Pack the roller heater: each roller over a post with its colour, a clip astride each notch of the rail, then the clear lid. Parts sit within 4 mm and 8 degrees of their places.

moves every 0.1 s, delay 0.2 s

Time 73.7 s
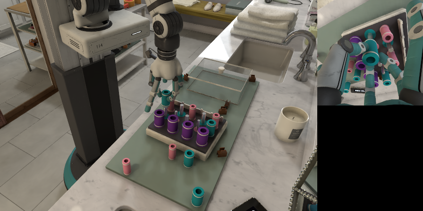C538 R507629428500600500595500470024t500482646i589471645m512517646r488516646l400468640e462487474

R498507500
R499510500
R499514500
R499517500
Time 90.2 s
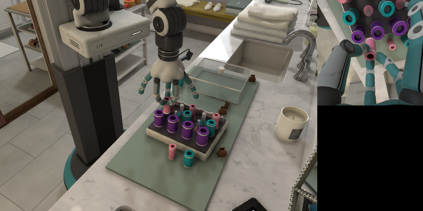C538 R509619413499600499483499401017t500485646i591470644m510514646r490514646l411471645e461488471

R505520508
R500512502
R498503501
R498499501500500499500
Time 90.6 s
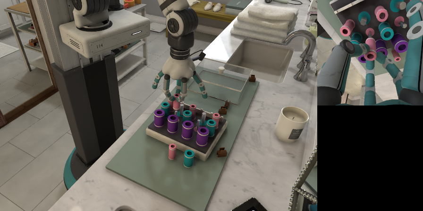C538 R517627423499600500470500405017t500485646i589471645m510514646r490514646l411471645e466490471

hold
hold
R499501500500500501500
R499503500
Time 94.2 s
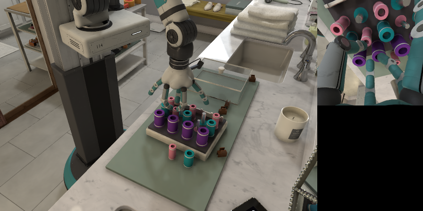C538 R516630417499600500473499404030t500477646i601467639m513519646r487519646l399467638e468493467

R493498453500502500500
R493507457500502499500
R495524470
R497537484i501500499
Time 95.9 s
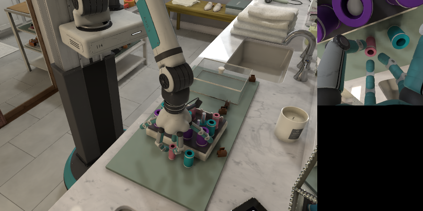C538 R512648387500600500473500404033t500476646i613464629m514520646r486520646l388464630e473511445

R499499500500501500500t500511500m494492500r506491500
R499499500500502500500t500501499m499499499r501499499
R499499500500502499500t500505497i497501503m496495497r504495497l503501502
Rt500511492i495501504m493491493r507492493l506502505
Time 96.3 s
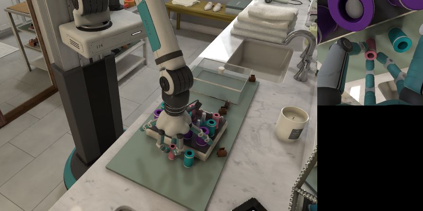C538 R512649387500600500473500404021t500482646i613464629m511515647r489515647l388464630e474511444

R499499500500502500500t500515492i494502505m492489493r508490493l506502505
R499496501t500513493i494502505l506502505
R500481501500501500500i494502505l506502505
R501464502500502500500i494502505r507490494l506502504
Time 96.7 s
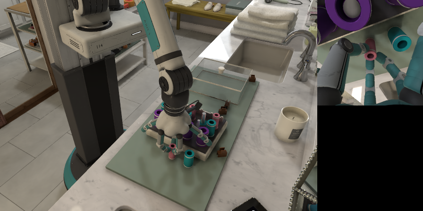C538 R512649387500600500470500405018t500484645i609465632m511514645r490514645l392465633e473511444

R505453507500504500500i494502504l506502504
R509450512500506500500i494502504l507502504
R517456518500511500500i493502504l507502504
R523467524501516500500i493502504l506502504
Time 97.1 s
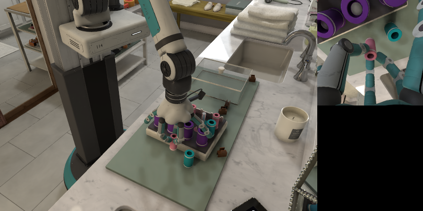C538 R514633389500600500465500406017t500484645i601467639m511514645r490513645l400468639e469501453

R526480528501518500500i493502504m492490493l505502503
R526490529500518500500i494502503l505502503
R526499529500518500500i495502503l505501503
R525506527500517500500
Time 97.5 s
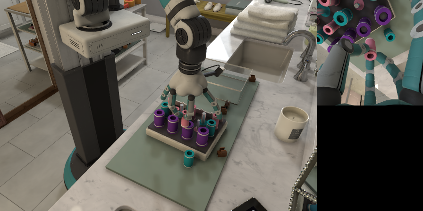C538 R523621398500600500447500415017t500484645i594469642m511514645r490513645l406470643e470497460

R518513520501513500500
R510517512501508499500
R504512505
hold
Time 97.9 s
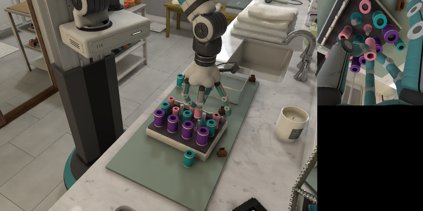C538 R534625410499600500427500432017t500484645i590471645m510514645r490513645l411471645e477499464

R498499500
hold
hold
R498501500
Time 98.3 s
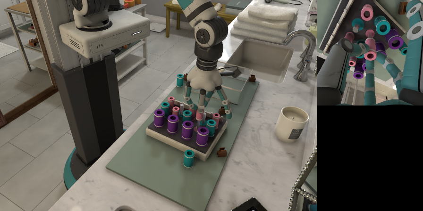C538 R535627411500600500426500433017t500484645i589471645m510514645r490513645l411471646e477499463

R498503501
R498504501
R498506500
R498510500
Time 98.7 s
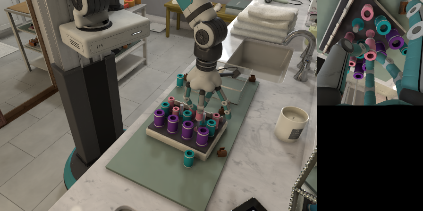C538 R535628411500600500426500433017t500484645i589471645m510514645r490513645l411471646e477499463

R499514500
R499518500
R499519500
R499514500
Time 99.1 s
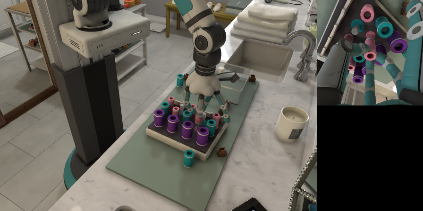C538 R535632411500600500426500433017t500484645i589471645m510513645r490513645l411471646e479501462

R498508500
R498503500
hold
hold
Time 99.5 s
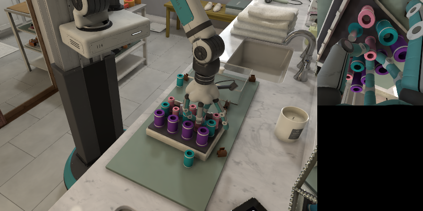C538 R535639411500600500426500433017t500484645i589471645m510513645r490513645l411471646e481504459

Rt500509495m493493495r505493495
R499499500500499500500t500503499m498498499r502497499
Rt500499500m501500500r500501500
R499499500500498500500m501500500r500501500
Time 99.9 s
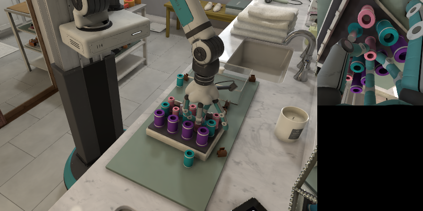C538 R535640411500600500426500432018t500484645i589471645m510514645r490513646l411471646e482505459

Rt500499499m501501499
R498499500500498500500r499501499
Rt500497500m501503500r498502500
R498495500500499500500t500497500
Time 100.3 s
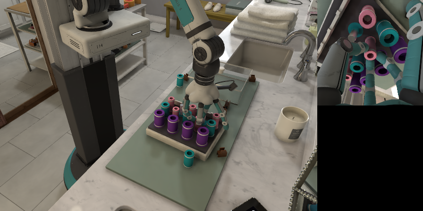C538 R535640411500600500428500431021t500482645i589471645m512515645r489515646l411471646e482505459

R498482498500498500500i503499499r498502500l497499498
R497469495500497500500t500498501i513496492m501502501r498503501l487496493
R494470484500492499500t500494501i517494489m503505501r496505501l484495490
R490479474500487500500i516495489m503505501r497505501l484495489
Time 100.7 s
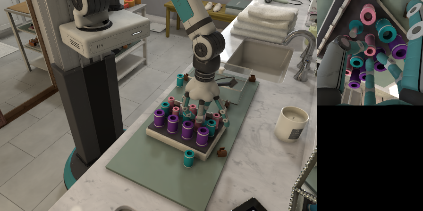C538 R535632410500600500430500428027t500479645i593470644m513517646r487517646l407470644e479501461

R488493468500484500500i512496491l490497492
R489504467500483500500i508497494l491497492
R488511467500483500500t500499500m501501500l493498494
R488514467500483500500l494498494
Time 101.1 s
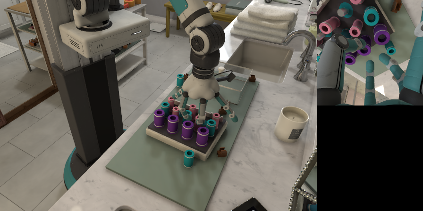C538 R530629397500600500449500414038t500473646i610464632m516522647r484522647l393465635e476503456

R488519468499484500500i501500499l496499496
R489524471499485500500
R492524480499490500500i503499497l496499496
R496520490500494500500l496499496
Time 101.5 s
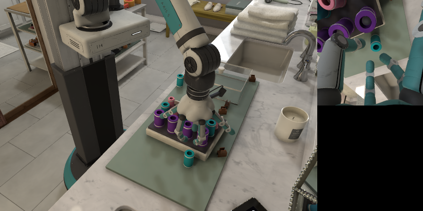C538 R525637383500600500472500404039t500473646i611464631m516522647r484522647l392465633e477512446

R498511496l496499496
R499503499
hold
hold
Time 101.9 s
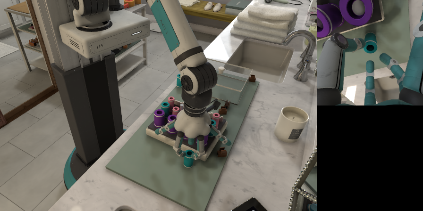C538 R525643380500600501477500403039t500473646i612464630m516522647r484522647l392465633e478516443

R499499501
R499500501
R499506501499499499500
R499511501499497499500
R500513501500497500500l496499496
R500511500500497500500t500501500i501500499m499498500r501498500l495498496
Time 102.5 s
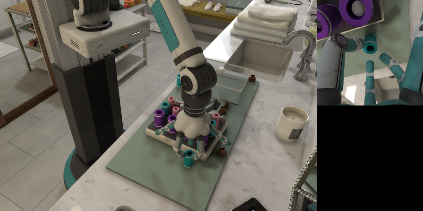C538 R525644380500600500477500403039t500473646i612464630m516522647r484522647l392465634e478516443

R499506500500499500500t500504500m497496500r503496500
R499500500500501500500t500508500m495493500r505493500
R499499501500502500500t500510500m494491500r506491500
Rt500510501m497495500r503495500
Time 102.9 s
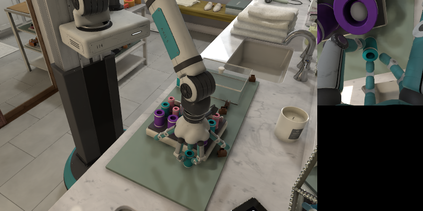C538 R525649380500600500481500402036t500474646i611464631m515521647r485521647l389464631e479519442

R499499500500501500500t500500499m499499499r501499499
R499500500500502500500t500506496i501500499m496495496r504494496l502501502
Rt500511492i498501502m492490493r508489493l506502505
R499496501500501500500t500516491i495502504m491488492r509487492
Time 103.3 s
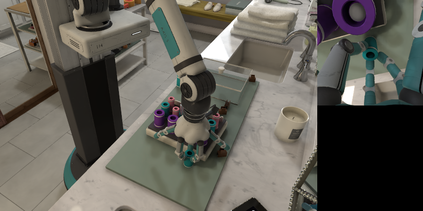C538 R525649380500600500479500402025t500480648i611464631m513517648r488517648l387463629e479519442

R499482502500501500500i493502505r509488492l506502505
R499466503i493502505l506502505
R501455507500502499500i494502504l506502505
R504452513500503500500i494502504l506502504
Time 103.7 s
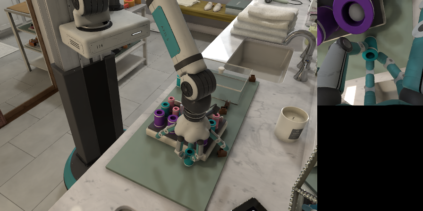C538 R525644380500600500476500403023t500481646i604466636m512516646r489515647l394465634e478514444

R508455522500505500500i493502504l506502504
R511461530500506500500i493502504l506502504
R514470538501508500500i493502504l507502504
R516478542501509500500i493502504l507502504
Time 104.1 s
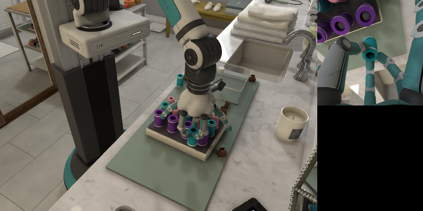C538 R527627386500600499472499404023t500480646i598468640m512516646r489515647l400468639e475505452

R517486545501510500500
R517494546500510500500l504501502
R515507543500509500500
R513519536501508500500
